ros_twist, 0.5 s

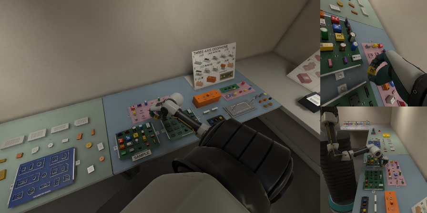R 406 -333 59, 3 0 -100, 92 40 3, 22, tips 15 28 124, 24 64 126, 6 64 125, -10 42 57, -22 41 52. Base. Head -41 52. Camera 47 -55 737, 47 -41 -78, -66 -75 0

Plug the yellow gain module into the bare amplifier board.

twist: {linear: {x: -0.153, y: -0.152, z: -0.001}, angular: {x: 0.00, y: 0.00, z: 1.13}}
gripper: {position: 0.007}
thumb: {thumb_x: -0.002, thumb_y: -0.001, thumb_z: -0.001}
index: {index_x: 0.000, index_y: 0.000, index_z: 0.000}
middle: {middle_x: 0.000, middle_y: 0.000, middle_z: 0.000}
ring: {ring_x: 0.000, ring_y: 0.000, ring_z: 0.000}
little: {little_x: 0.000, little_y: 0.000, little_z: 0.000}
cmd_vel: {linear: {x: 0.000, y: 0.000}, angular: {z: 0.000}}
head: {pan: 0.00, tilt: 0.00}
